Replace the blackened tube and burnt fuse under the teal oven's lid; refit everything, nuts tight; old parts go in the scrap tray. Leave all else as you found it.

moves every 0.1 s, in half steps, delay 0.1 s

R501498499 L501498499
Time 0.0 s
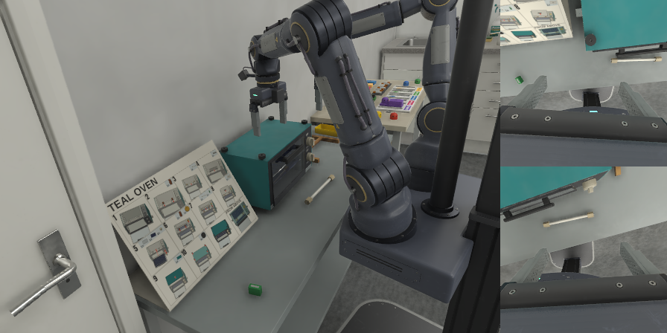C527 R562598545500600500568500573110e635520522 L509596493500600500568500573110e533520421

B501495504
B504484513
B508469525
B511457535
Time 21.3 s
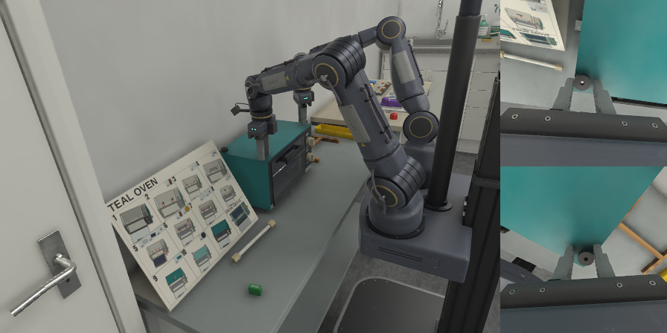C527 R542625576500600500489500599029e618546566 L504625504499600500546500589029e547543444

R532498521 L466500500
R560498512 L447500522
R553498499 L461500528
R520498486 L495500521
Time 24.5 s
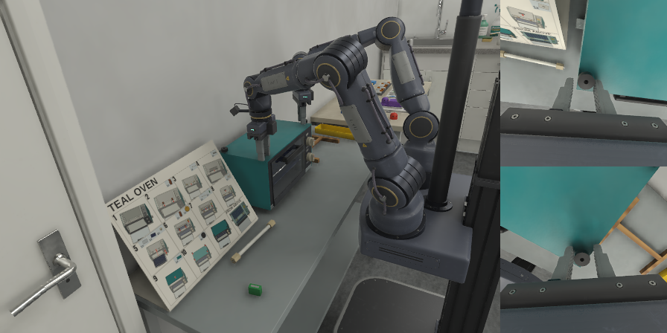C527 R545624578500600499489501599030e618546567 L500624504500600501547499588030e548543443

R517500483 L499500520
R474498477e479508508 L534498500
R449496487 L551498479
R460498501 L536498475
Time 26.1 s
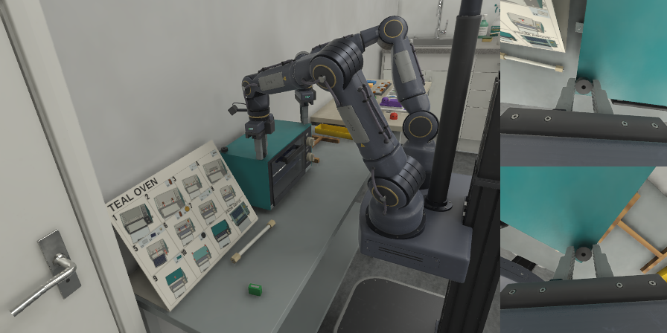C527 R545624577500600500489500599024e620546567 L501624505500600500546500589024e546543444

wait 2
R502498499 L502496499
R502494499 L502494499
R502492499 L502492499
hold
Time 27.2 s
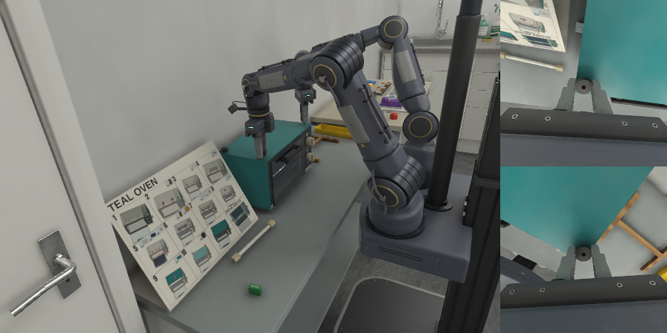C527 R545621577500600500489500599023e621545566 L501621505500600500546500589023e547543443

R536462465500510500500 L546468482500502500500
R551498454500514500500 L563502475
R558540450500518500500 L573542471500502500500
R553566451500524500500 L569566473
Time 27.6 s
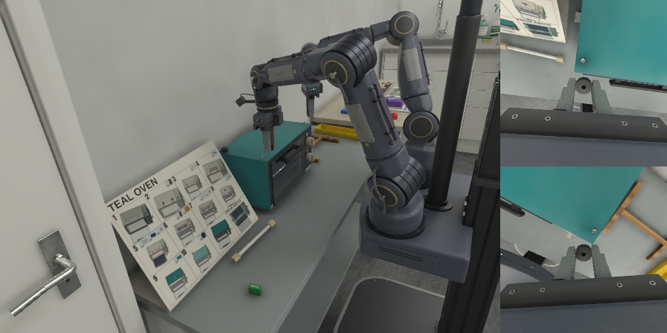C527 R552617571500600500496500600023e628542563 L510618501500600500547500588023e552541438

R552576452500532500500 L568574475500504500500
R549578456500530500500 L562576476
R551582454500528500500 L562580476500502500500
R550584453500526500500 L560580478500502500500
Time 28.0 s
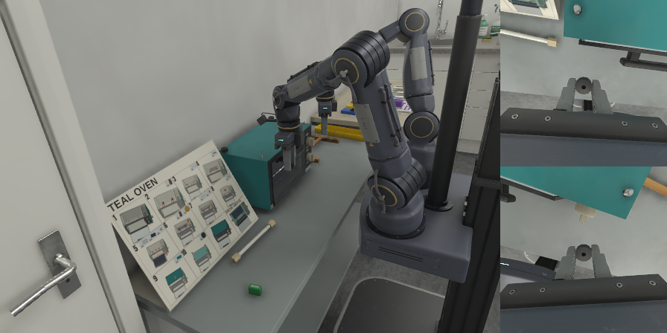C527 R565636559500600500519500598023e634540560 L525636495500600500549500587023e556539434

R550584453500526500500 L562580476500504500500
R548582457498526501500 L559578476
R549584456498526501500 L560580475502502499500
R545576459500526500500 L558576479502502499500
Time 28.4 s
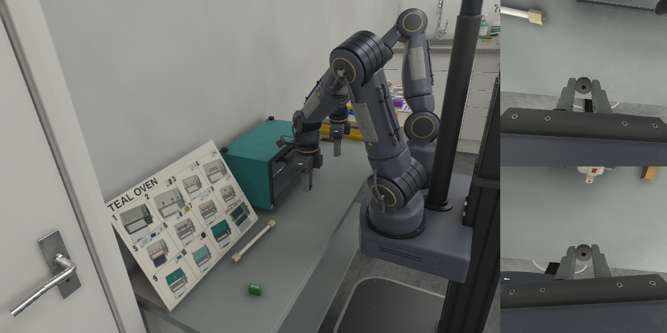C527 R574652550500600500537500593023e631541560 L537652491499600500551500586023e555540437

R541572461499524498500 L557576480500504500500
R531566471499516498500 L542570483
R520558483500508500500 L525558490
R510544490 L513544494
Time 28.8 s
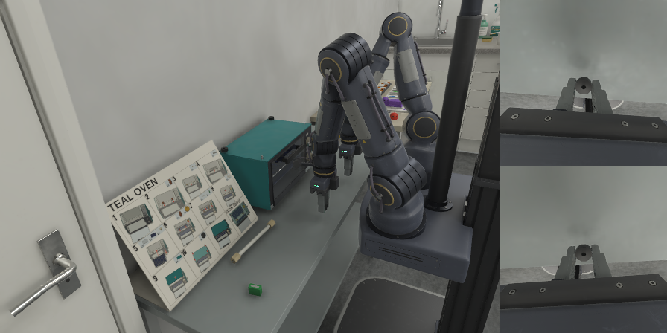C527 R583670542501600500552500586023e614544560 L549670486500600500553500585023e549543453

R505530497501502502519 L505528497500500500518
R502514499 L502514499
R502504499500500500500
R500500500
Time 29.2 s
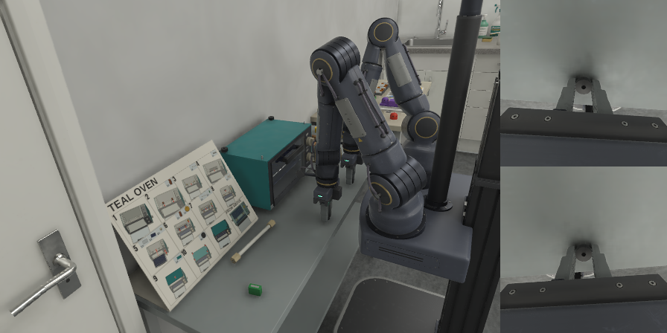C527 R584676542500600500553500585024e609545558 L550676486500600500553500585023e548544458

hold
hold
hold
hold
R502488499 L500488500
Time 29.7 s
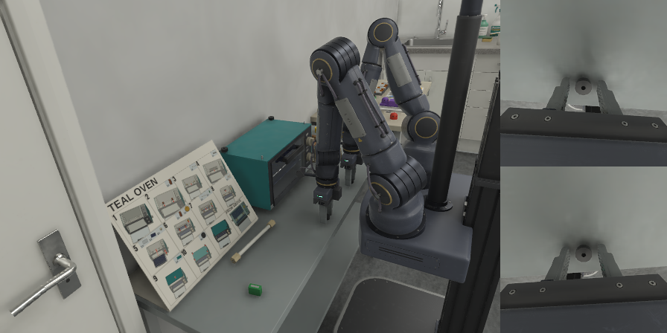C527 R584676542500600500553500585042e609545558 L550676486500600500553500585041e548544458

R500472500 L500472500
R496450505 L494450502
R486434512501502502500 L485432506501502502500
R473424524503508505500 L468420513505508504500
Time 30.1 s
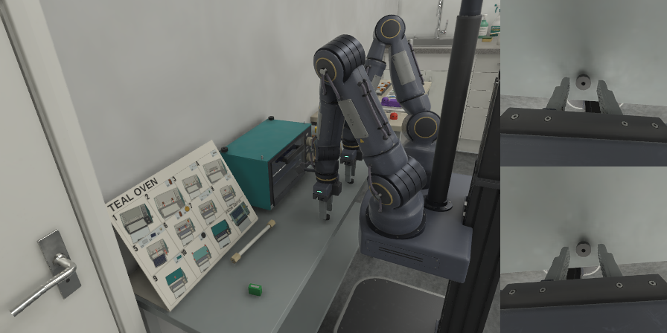C527 R583670542500600500553500585042e617543559 L549670486500600500553500585041e550542450

R461422535506512505500 L452418519506512505500
R455420541506514505500 L444420522506514505500
R454420542507514507500 L443418523507514507500
R452418543507514507500 L442414526506514508500
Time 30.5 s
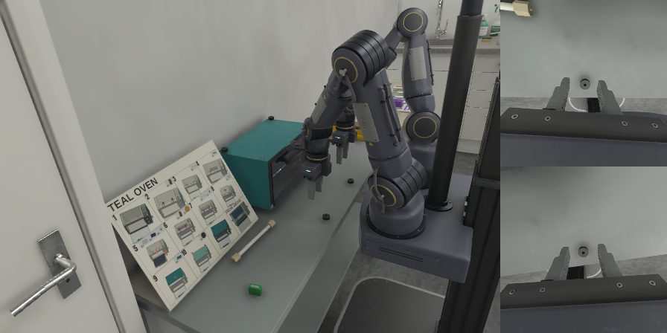C527 R575653549496600503559499581042e632540558 L539653490497600505559498581041e557539434

R454420542509514506500 L444418525505514507500
R452420543507514507500 L442420526506514505500
R452422543507512507500 L441420524507512507500
R447426547507514507500 L435426529509514509500
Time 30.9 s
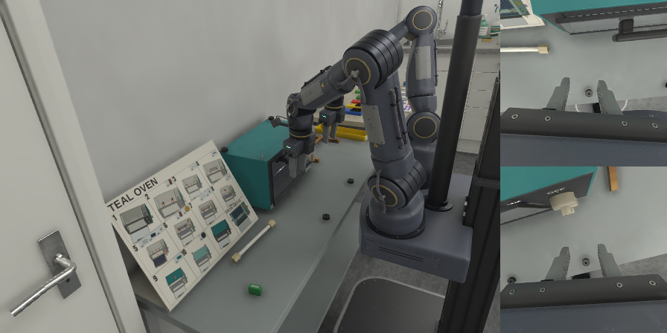C527 R564635559492599510568498574042e637539556 L526634496493599510568498574041e560539428

R441434548509516506500 L430436532509516509500
R435446553509514506500 L422448535507514507500
R427454556509514509500 L414456541507514507500
R424468558507514507500 L413472544507514507500
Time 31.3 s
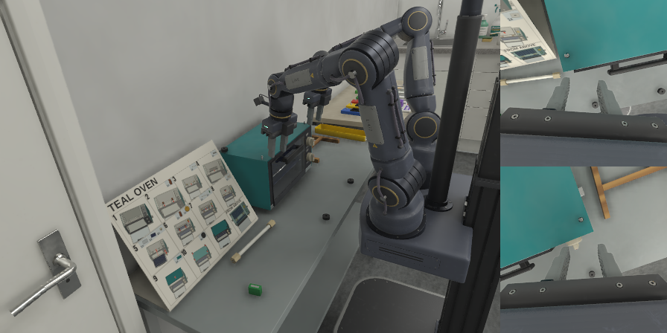C527 R551620570489598516575498566042e632539557 L510620503489598517576497566041e557539430

R421478558507514507500 L412482545506512508500
R416488558507514507500 L408490547506512508500
R418494557507514507500 L410496546507512507500
R416498558509512509500e424534517 L410498546507514507500
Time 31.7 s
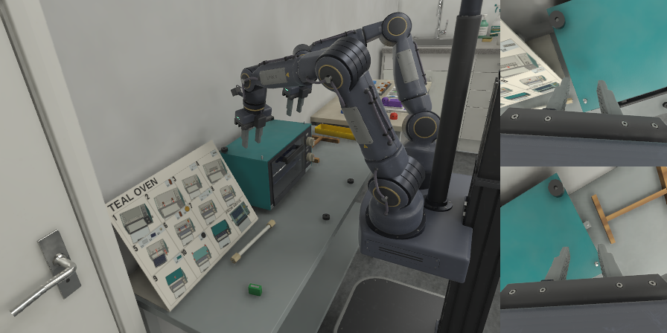C527 R533615583486596523582498557042e617543560 L490615513486596523582498557041e547543440

R419502555509512509500e425540516 L413502546507514507500
R436516545506510505500e435536511 L429516538507510507500
R456532531505508504500e451530510 L452532526506506505500
R480532514e475518506 L479532512
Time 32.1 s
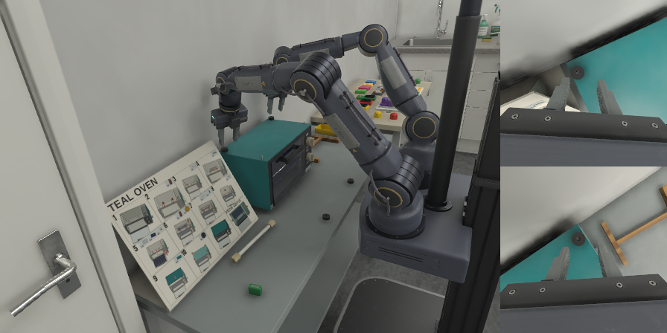C527 R515618596485594529587499549042e599552563 L470618524484594529587499549041e533552450

R495524503 L497526502
R502512499 L503512498
hold
hold
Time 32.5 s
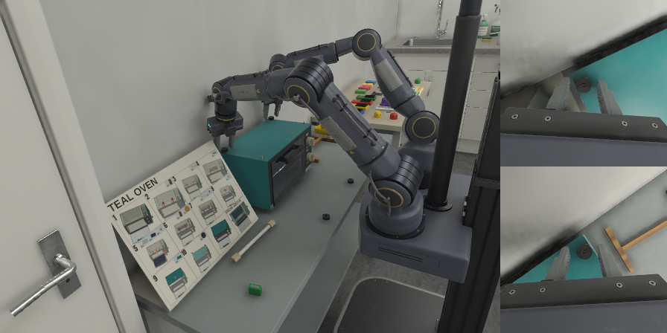C527 R513623597484594530588500548042e598553563 L469623525484594530588500548041e532553451

hold
R500506500498500501490 L501504502498502501490
R501512502500500503460 L501508502498502501460
R501508502501500502460 L501508502500500500460
R503500500500500500460 L502502499500500500460
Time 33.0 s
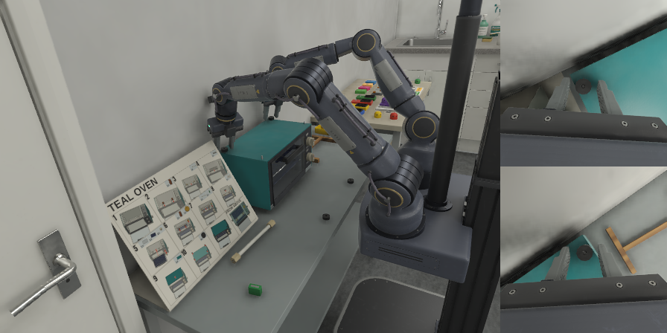C527 R513625597483594530588501548033e598553564 L468624525483594530588500548036e531554451

L502498499500500500471
hold
hold
R502498499500498500500 L502498499500498500500
R502498499500484500500 L502498499500484500500
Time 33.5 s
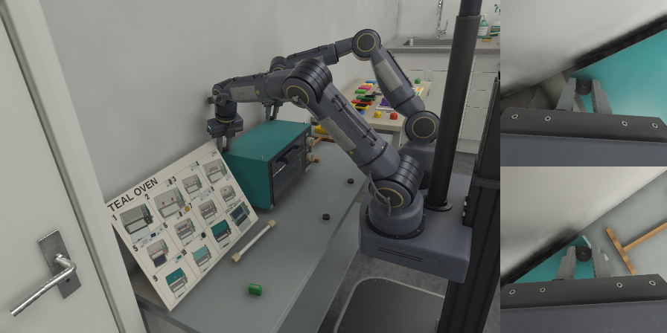C527 R513625597483594530588500548023e598553564 L468624525483594530588500548023e531554452

R500498500500468500500 L502498499500468500500
R500498500500460500500 L502498499500462500500
R500498497501460502500 L502498499500460500500
R502498499501460502500 L502498499500460500500
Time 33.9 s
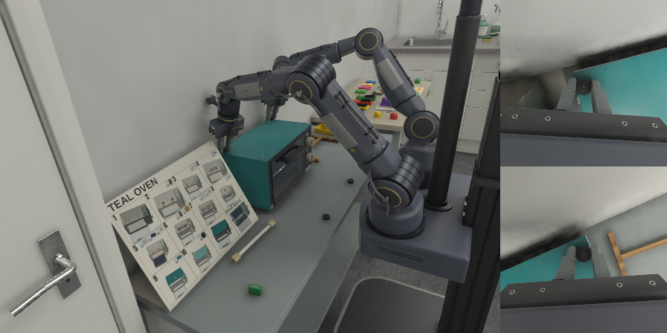C527 R513625597477594525575500567023e601553566 L468624525477594526575500566022e534552454

R502498499501460502500 L502498499500460500500
R502498499500462500500 L502498499500462500500
R502498499500462500500 L503498498500462500500
R502498499501462502500 L503498498500462500500
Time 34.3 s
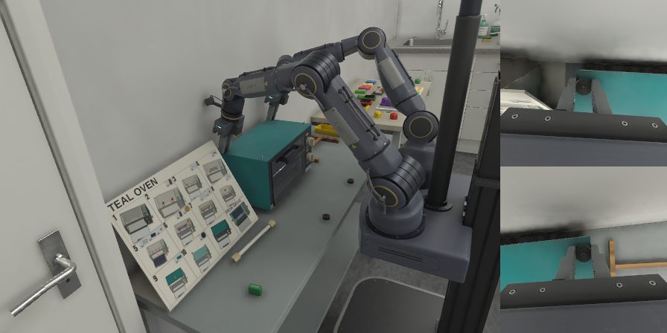C527 R512625597471594518552500586022e605553570 L468624525471594518552500585022e537551458

R502498499501462502500 L503498498500462500500
R502498499500460500500 L502498499500462500500
R502498499500464500510 L502498499500464500510
R502498499501478502507 L503498500500478500507
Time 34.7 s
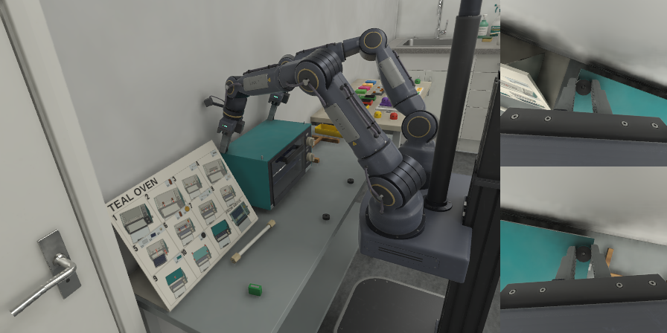C527 R512625597467594508524500597022e607555574 L468624524467594508525500597022e540550463

hold
hold
L503498500500500500500
hold
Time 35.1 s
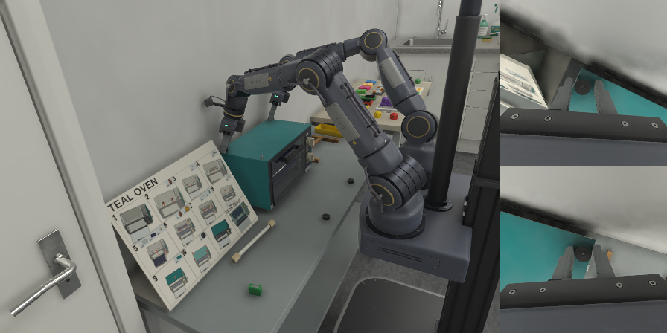C527 R512624597466594506518500598029e608556576 L468624525467594506518500598029e541551466

R503498500 L502498496
R503498505 L500498490
R507500510 L495498486
R516500506 L484500491
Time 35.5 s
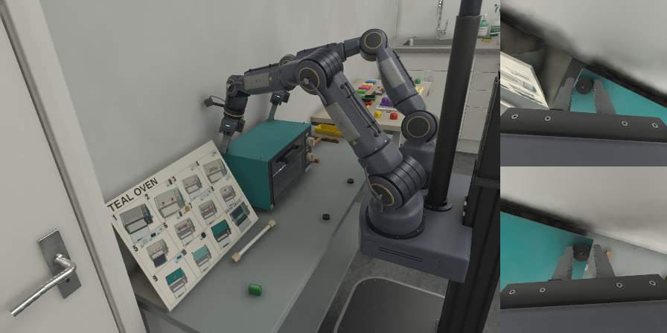C527 R513624598465594506518500598030e608556576 L468624524467594506518500598030e541550465

R529500499 L476500500
R523500491 L481500508
R503500483 L501500519
R472498488 L532498511
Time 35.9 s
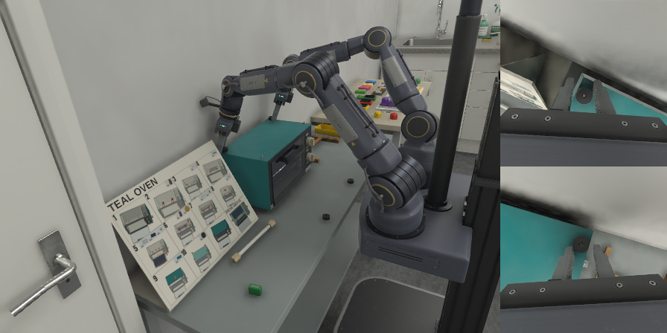C527 R516625596465594506518500598029e611554576 L465624525467594506518500598029e538552467

R452496502 L554496497
R465496512 L541496486
R494498519 L512498482
R534500510 L472498488
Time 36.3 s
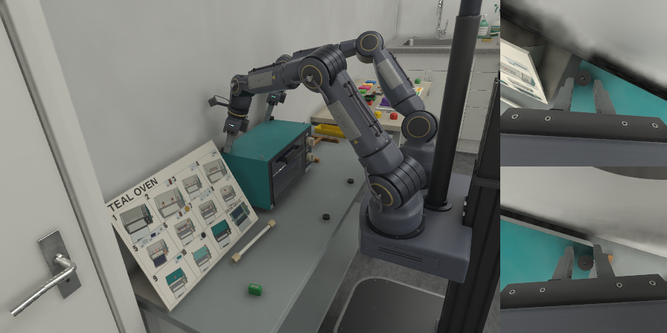C527 R509624598466594506518500598030e605558576 L471624523466594506518500598029e543549464

R557498494500500500500 L446498503
R547498487 L459498514
R513498481 L492498520
R468498489 L536498509
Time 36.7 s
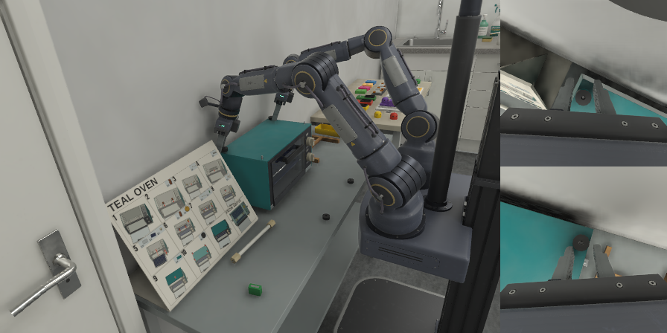C527 R517624596466594506518500598029e612554575 L464624526467594506518500598029e538553467

R440498505 L562498491
R456498514 L550498484
R491498519e489518515 L516498481
R537498511 L468498489
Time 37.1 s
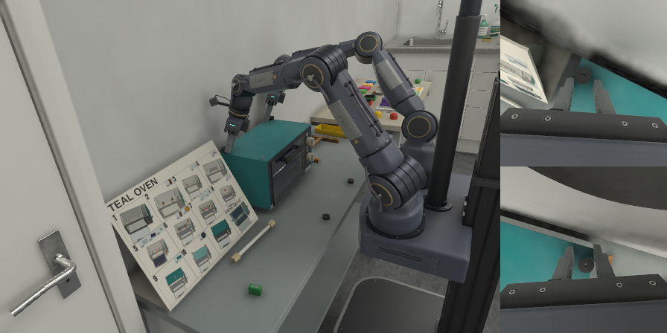C527 R508624598466594506518500598029e604558576 L472624524466594506519500598029e543549464

R563498492 L442498504500500500500
R549498486 L457498515
R512498482 L491500519
R468498489 L536500509
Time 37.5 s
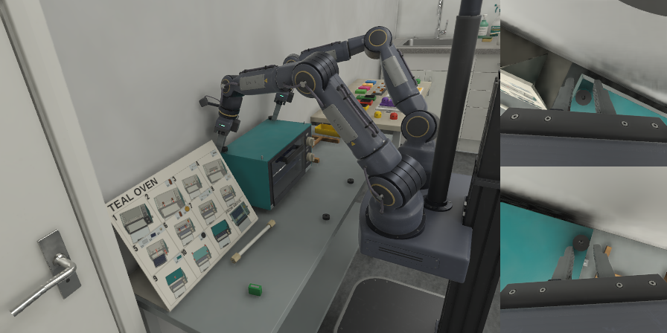C527 R517624596466594506518500598029e612554576 L464624526467594506519500598029e538553467

R442498504 L562498491
R458498513 L550498484
R491498519 L516498481
R537498511 L468498489
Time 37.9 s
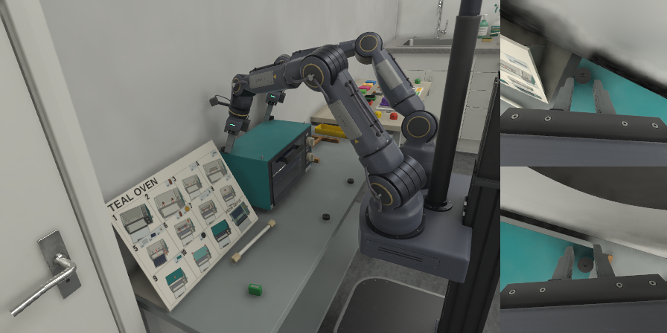C527 R509624599466594506518500598030e604558577 L472624523466594506519500598029e543548464

R563498492 L442498504
R549498486 L457498515
R513498481 L491500519
R468498489 L537500511e512490496
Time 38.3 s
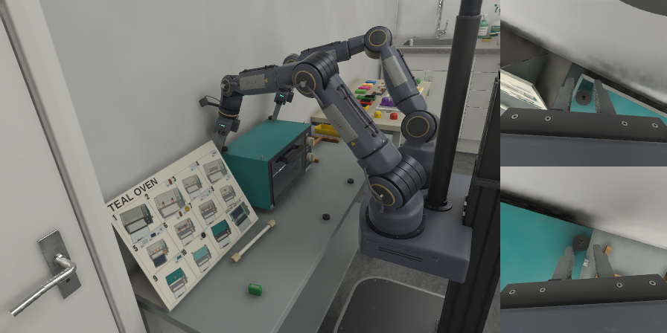C527 R516624596466594506518500598029e612554576 L464624526467594506519500598029e538553467

R442498504 L563498492
R456500514 L550498484
R493500517 L513498481
R537498511 L468498489
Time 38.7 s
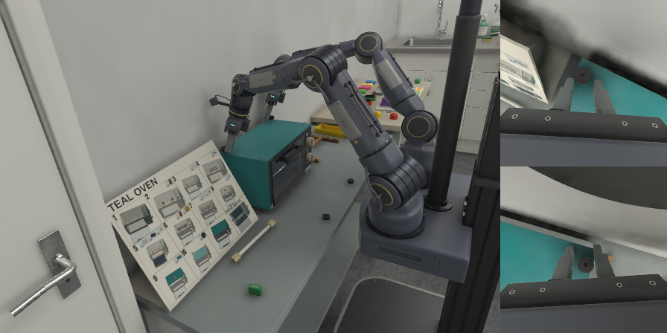C527 R508624598466594506518500598029e604558576 L472624524466594506519501598029e543549464

R562496491 L442498504
R550496487 L457498515
R512498482 L492498520
R468498489 L535500512
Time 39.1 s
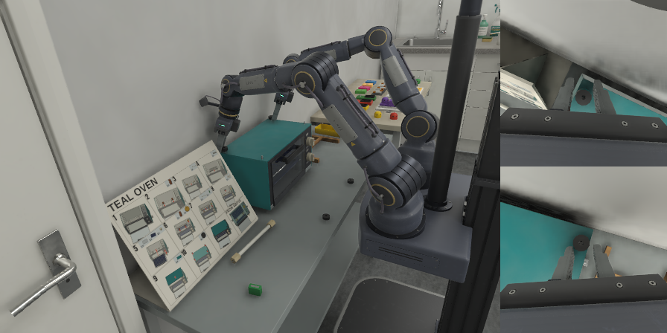C527 R517624596466594506518500598029e612554576 L464624526467594506519500598029e538553466

R441498502 L563500492
R456498514 L550498484
R489500520 L518498480
R504498519 L501498480
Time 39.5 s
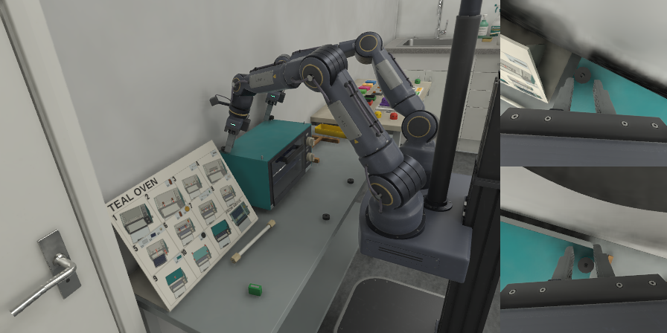C527 R508624598466594506518500598029e604558576 L472624524466594506519501598029e543549464

hold
hold
hold
R535500495 L469500505
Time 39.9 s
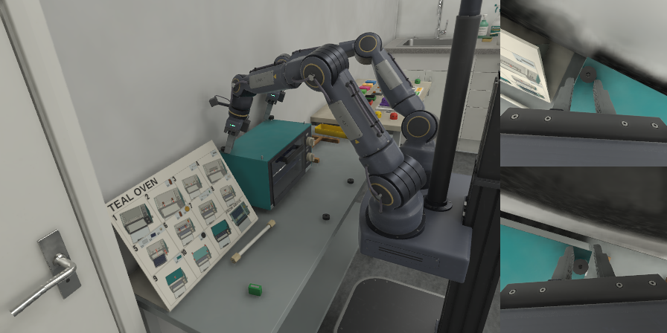C527 R508624599466594506518500598030e604559577 L472624522466594506519500598029e543548462

R561500486 L442500511
R549500483 L457500515
R513498481 L492498520
R471498486 L532498511
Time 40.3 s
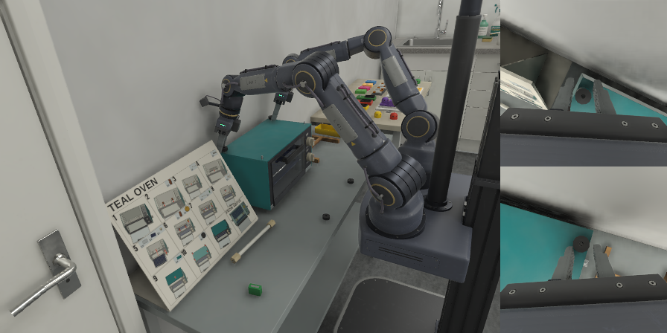C527 R516624596466594506518500598029e612554575 L464624526467594506518500598029e538552467

R448498502e449532511 L556498493
R461500515 L546498485
R494498519 L512498479
R519498513 L485498486
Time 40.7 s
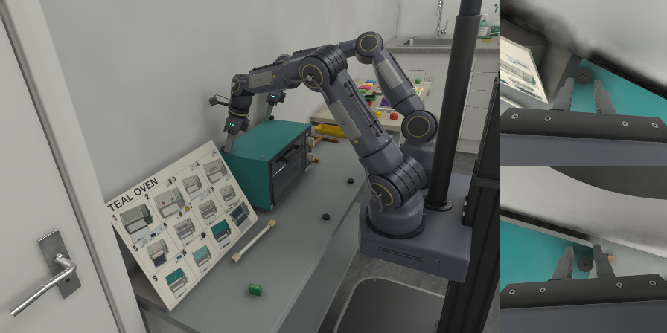C527 R509624598466594506518500598029e605558577 L472624524466594506519501598029e543549464

R528498498 L474498498
R523500494 L482500505
R511498495 L496500508
R504498495 L502498506
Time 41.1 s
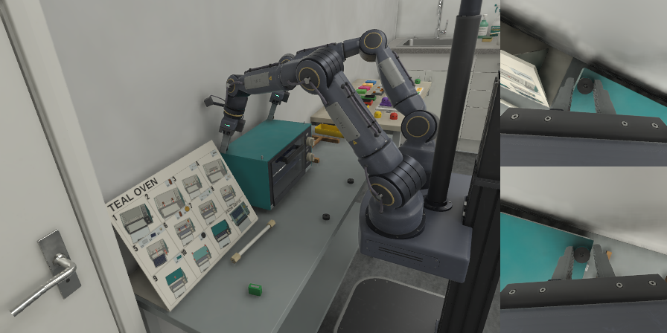C527 R513624598466594506518500598030e608556577 L468624524466594506519500598029e541550465

hold
hold
R500498497500500500471 L502498499500500500471
hold
hold
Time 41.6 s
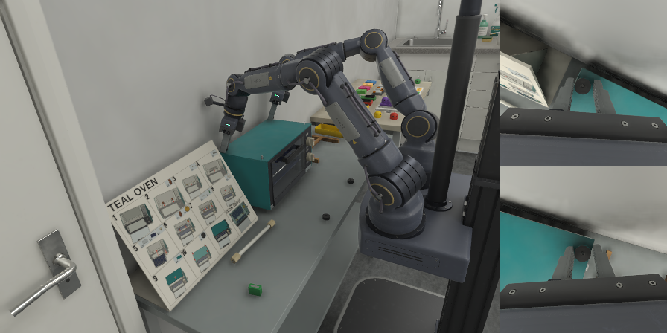C527 R512624597466594506518500598029e608556577 L468624525466594506519500598029e541550465

hold
hold
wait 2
R502494499 L502494499
R502492499 L502492499
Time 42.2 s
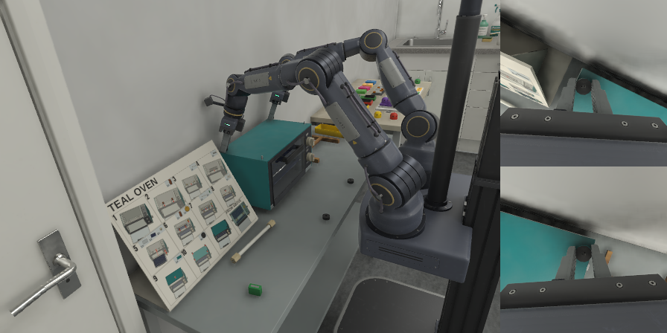C527 R512624597466594506518500598023e608556577 L468623524466594506518501598023e541550465

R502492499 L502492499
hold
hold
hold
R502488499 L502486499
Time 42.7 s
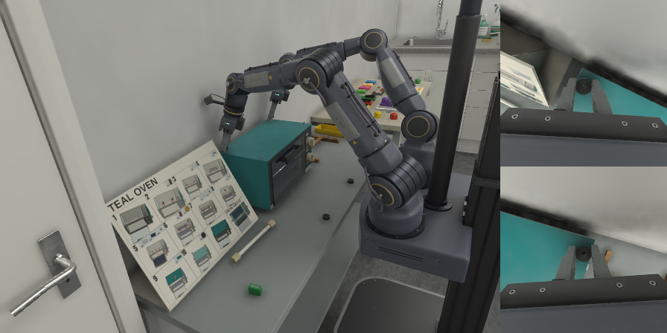C527 R512623597466594506518500598023e608556576 L468623525467594506519501598023e541550465

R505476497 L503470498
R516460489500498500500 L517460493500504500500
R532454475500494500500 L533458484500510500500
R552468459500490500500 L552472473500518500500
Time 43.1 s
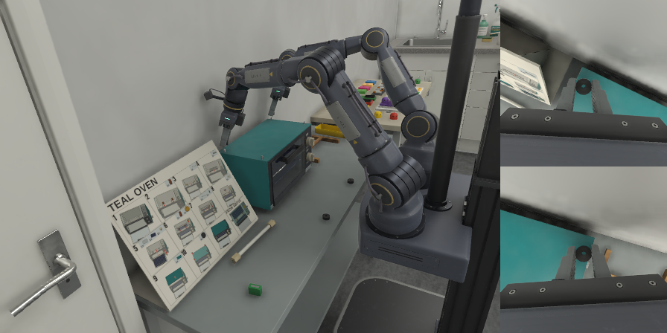C527 R514618596466594506518500598023e610554575 L469617524467594506520500598023e542549464

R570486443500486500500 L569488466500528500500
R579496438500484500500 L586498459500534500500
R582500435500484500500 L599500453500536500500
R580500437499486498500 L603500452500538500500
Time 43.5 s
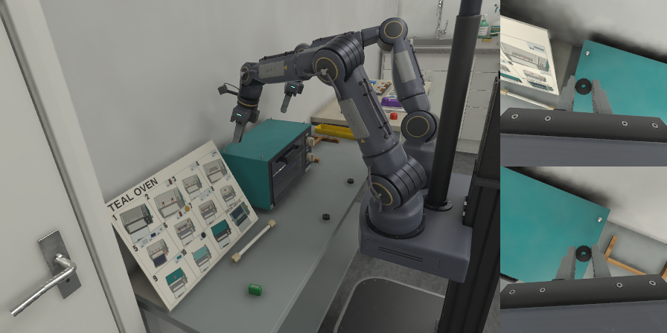C527 R527614585465594503508500600023e624547570 L484614517468594513538501592023e550542450

R580502439499486498500 L597502454499538498500
R577512439500482500500 L591512456499538498500
R577524439500482500500 L586524459499538498500
R569542445499482498500 L576538466499538498500
